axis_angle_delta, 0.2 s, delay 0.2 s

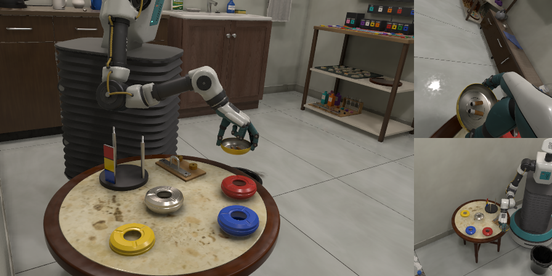R 500 -296 593, 2 0 -100, 100 9 2, 91, tips 15 -5 124, 24 101 125, 6 100 126, -10 43 56, -22 42 51. Base. Camera 617 -1332 1030, -18 91 -38, 97 22 6

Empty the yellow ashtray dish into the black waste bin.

position: 0.0 0.0 0.0; gripper: 7.6; thumb: 0.1 2.3 0.2; index: -0.1 -1.4 0.2; middle: 0.0 -1.1 0.1; ring: 0.0 -0.1 0.0; little: 0.1 0.0 0.0
base: 0.0 0.0 12.4
